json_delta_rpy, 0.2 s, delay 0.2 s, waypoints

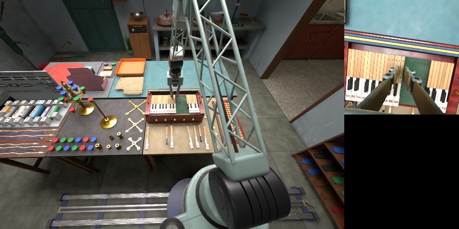R 806 -57 177, 0 0 -100, -26 -97 0, 22. Base. Camera 50 189 1000, 56 -17 -81, -28 -96 0

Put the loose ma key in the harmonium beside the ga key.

{"arm": {"position": {"x": -25.0, "y": -13.1, "z": 24.9}, "rotation": {"roll": 0.0, "pitch": 0.3, "yaw": 0.3}}, "base": {"forward": -0.1, "left": -0.5, "turn_left": 0.0}}
